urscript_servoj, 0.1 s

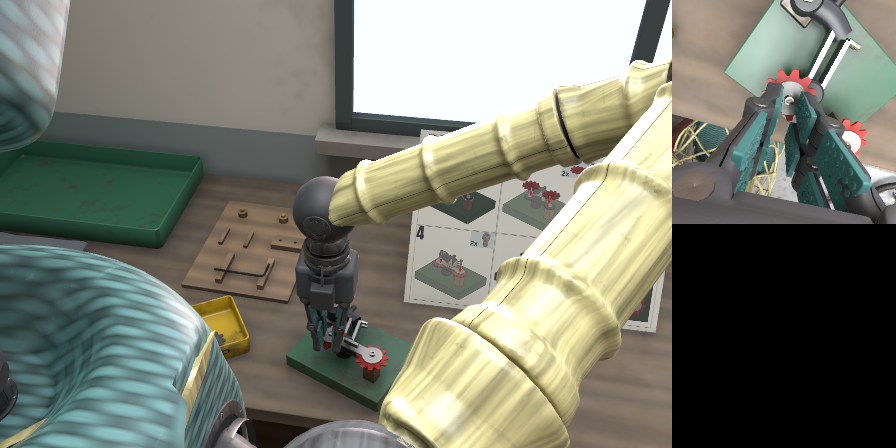R joints 114 38 49 128 -90 -59 -96, 555 -122 97, 0 0 -100, -2 -100 0, 15. Torso joints 661. Camera -182 -251 897, 77 12 -62, 15 -99 -1
servoj([1.9883, 0.6689, 0.8501, 2.2334, -1.5743, -1.0265, -1.6713])
rq_move(222)
set_torso([0.661])

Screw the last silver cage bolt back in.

servoj([1.9905, 0.6718, 0.8464, 2.2330, -1.5654, -1.0221, -1.7858])
rq_move(255)
